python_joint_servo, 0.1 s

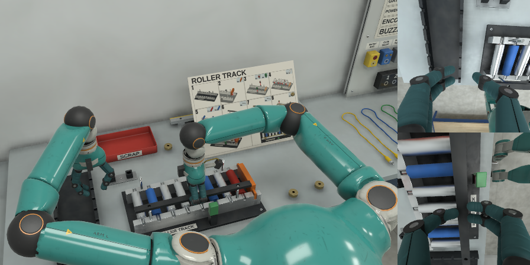R joints 124 20 -72 90 99 -94 -82, 384 128 108, 1 -2 -100, -100 1 -1, 13, tips 0 -17 131, 12 13 131, -12 13 131. L joints 102 100 -61 103 -73 101 -59, 447 403 172, 0 0 -100, 0 -100 0, 31, tips 0 25 145, 12 -24 147, -12 -24 147. Torso joints 405. Base. Camera -404 377 1003, 75 -25 -62, -31 -95 0
right.servo_j([2.173, 0.352, -1.251, 1.573, 1.736, -1.637, -1.434])
right.gripper.move(0.013)
right.move_thumb(0.000, -0.017, 0.131)
right.move_index(0.012, 0.013, 0.131)
right.move_middle(-0.012, 0.013, 0.131)
left.servo_j([1.784, 1.746, -1.060, 1.806, -1.266, 1.758, -1.026])
left.gripper.move(0.031)
left.move_thumb(0.000, 0.025, 0.145)
left.move_index(0.012, -0.024, 0.147)
left.move_middle(-0.012, -0.024, 0.147)
torso.move(0.405)
base.move(0.000, 0.000, 0.000)

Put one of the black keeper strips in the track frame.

right.servo_j([2.168, 0.351, -1.254, 1.574, 1.732, -1.634, -1.433])
right.gripper.move(0.000)
right.move_thumb(0.000, -0.007, 0.125)
right.move_index(0.012, 0.005, 0.127)
right.move_middle(-0.012, 0.005, 0.127)
left.gripper.move(0.032)
left.move_thumb(0.000, 0.024, 0.145)
left.move_middle(-0.012, -0.023, 0.147)
